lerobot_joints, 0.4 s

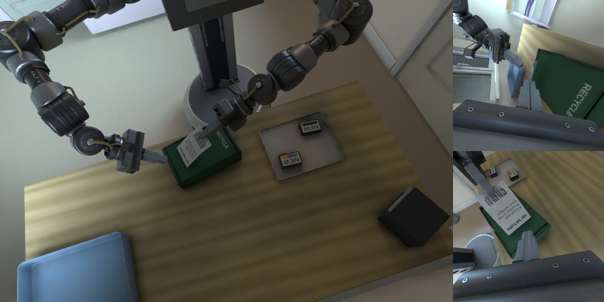R joints 109 58 -117 90 -38 35 -112, 603 -325 133, 24 66 -71, 94 -34 -1, 0. L joints 84 10 -91 86 -20 1 -6, 580 -182 154, 16 -91 -38, -7 37 -93, 0. Torso joints 627. Base. Camera 945 -166 872, -38 4 -92, 31 95 -9
{"right_j1.pos": 109.2, "right_j2.pos": 57.5, "right_j3.pos": -116.8, "right_j4.pos": 89.7, "right_j5.pos": -38.4, "right_j6.pos": 34.8, "right_j7.pos": -112.4, "right_grip.pos": 0, "left_j1.pos": 84.4, "left_j2.pos": 10.1, "left_j3.pos": -91.1, "left_j4.pos": 86.2, "left_j5.pos": -20.0, "left_j6.pos": 1.4, "left_j7.pos": -6.3, "left_grip.pos": 0, "t1.pos": 627.2, "forward.pos": 0.0, "left.pos": 0.0, "turn_left.pos": 0.0}

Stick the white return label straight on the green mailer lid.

{"right_j1.pos": 107.5, "right_j2.pos": 56.8, "right_j3.pos": -115.7, "right_j4.pos": 92.1, "right_j5.pos": -36.9, "right_j6.pos": 31.7, "right_j7.pos": -110.4, "right_grip.pos": 0, "left_j1.pos": 82.3, "left_j2.pos": 10.1, "left_j3.pos": -92.0, "left_j4.pos": 85.3, "left_j5.pos": -18.7, "left_j6.pos": 1.6, "left_j7.pos": -8.4, "left_grip.pos": 0, "t1.pos": 627.1, "forward.pos": 0.0, "left.pos": 0.0, "turn_left.pos": 0.0}
